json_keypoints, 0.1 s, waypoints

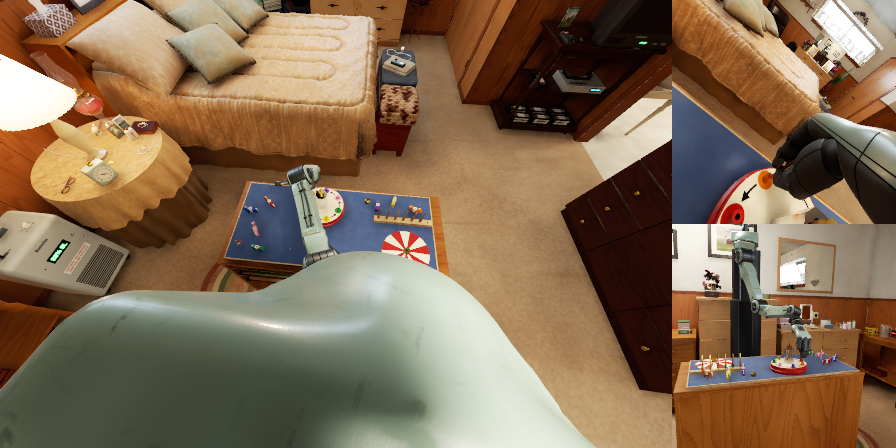R 633 368 866, 7 -5 -100, 96 28 5, 0, tips 20 47 148, 31 67 150, 8 65 150, -13 51 68. Base. Head 21 62. Camera 69 24 1696, 45 17 -88, 37 -93 0
{"arm": {"points": [624.3, 373.6, 986.0, 623.1, 364.9, 865.9, 642.6, 370.5, 867.0], "thumb": [19.6, 46.6, 148.3], "index": [31.1, 66.6, 150.1], "middle": [7.6, 65.4, 149.7], "ring": [-13.3, 51.3, 67.9]}, "base": [0.0, 0.0, 0.000], "head": [0.374, 1.081]}

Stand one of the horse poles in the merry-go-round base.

{"arm": {"points": [623.6, 374.0, 980.8, 622.5, 365.4, 860.7, 641.7, 370.9, 861.8], "thumb": [20.6, 53.1, 146.2], "index": [30.1, 61.8, 148.2], "middle": [7.8, 63.4, 148.7], "ring": [-13.3, 50.5, 68.4]}, "base": [0.6, 0.0, 0.001], "head": [0.357, 1.081]}
